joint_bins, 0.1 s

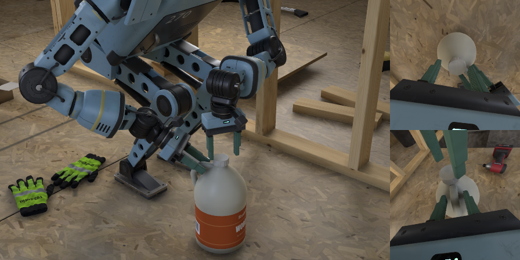R joints 18 48 -43 119 -54 -27 77, 364 -184 255, 74 38 -55, 46 -89 0, 40. L joints 83 -15 -75 77 30 -99 -132, 417 -158 305, 1 1 -100, -52 -86 -1, 64. Torso joints 7. Camera 1279 -1221 1081, -60 66 -46, 74 67 -2

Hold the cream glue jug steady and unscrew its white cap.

128 128 128 128 128 128 128 92 128 128 128 128 128 128 128 148 128
